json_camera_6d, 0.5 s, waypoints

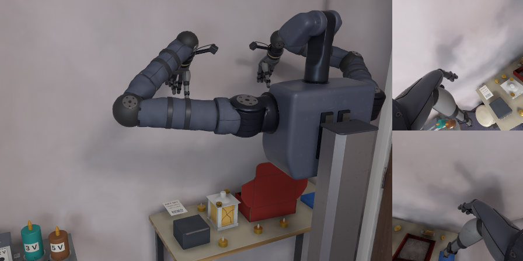R 297 -210 1662, -1 95 33, -16 -32 93, 96, tips 15 -12 123, 21 106 124, 4 106 125, -13 107 122, -28 104 102. L -53 -130 1370, 0 94 33, 36 31 -88, 96, tips 15 12 123, 23 -106 124, 6 -106 125, -10 -39 70, -22 -39 62. Camera 1721, 0 -95 -33
{"right": {"position": [0.297, -0.210, 1.662], "rotation": [-0.987, 0.047, -0.156, -0.163, -0.322, 0.932], "gripper": 0.096, "thumb": [0.015, -0.012, 0.123], "index": [0.021, 0.106, 0.124], "middle": [0.004, 0.106, 0.125], "ring": [-0.013, 0.107, 0.122], "little": [-0.028, 0.104, 0.102]}, "left": {"position": [-0.053, -0.130, 1.370], "rotation": [0.935, -0.113, 0.338, 0.356, 0.308, -0.882], "gripper": 0.096, "thumb": [0.015, 0.012, 0.123], "index": [0.023, -0.106, 0.124], "middle": [0.006, -0.106, 0.125], "ring": [-0.010, -0.039, 0.070], "little": [-0.022, -0.039, 0.062]}}

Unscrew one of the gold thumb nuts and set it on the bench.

{"right": {"position": [0.296, -0.210, 1.665], "rotation": [-0.987, 0.048, -0.156, -0.163, -0.321, 0.933], "gripper": 0.096, "thumb": [0.015, -0.012, 0.123], "index": [0.021, 0.106, 0.124], "middle": [0.004, 0.106, 0.125], "ring": [-0.013, 0.107, 0.122], "little": [-0.028, 0.104, 0.102]}, "left": {"position": [-0.029, -0.071, 1.404], "rotation": [0.995, 0.038, -0.091, -0.098, 0.322, -0.942], "gripper": 0.063, "thumb": [0.015, -0.009, 0.124], "index": [0.023, -0.082, 0.126], "middle": [0.006, -0.085, 0.125], "ring": [-0.010, -0.040, 0.066], "little": [-0.021, -0.039, 0.059]}}
